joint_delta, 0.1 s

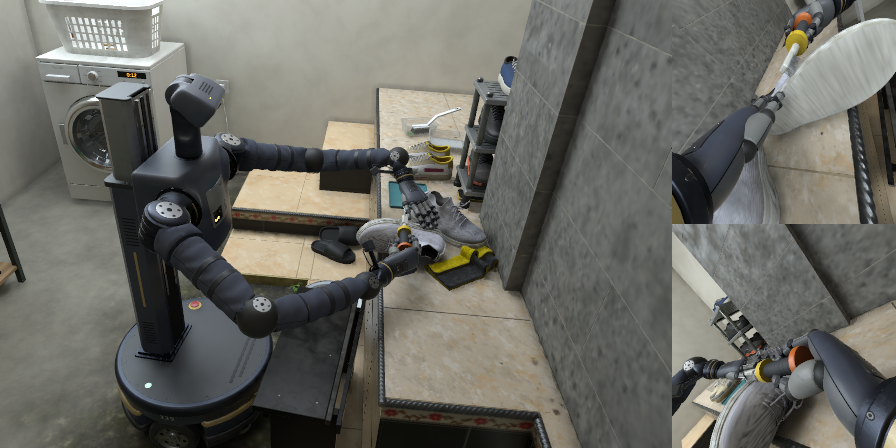R joints 70 32 -82 79 27 14 122, 658 29 780, -4 99 -11, 97 7 24, 11, tips 17 32 124, 25 64 126, 6 54 123, -10 43 56, -22 41 51. L joints 68 40 -49 64 95 -69 -44, 678 244 716, 11 -16 -98, -54 82 -19, 30, tips 56 -104 74, 27 -144 96, 4 -154 102, -18 -145 97, -40 -123 85. Torso joints 400. Base. Camera 588 -1182 1564, -9 85 -53, 99 14 6

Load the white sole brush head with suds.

R456514550537495488456489t507532485i494469485m500499499r500499500l500500500 L504496489493489489499485t500500500i502515513m500498498r500500500l500500500 B500500500
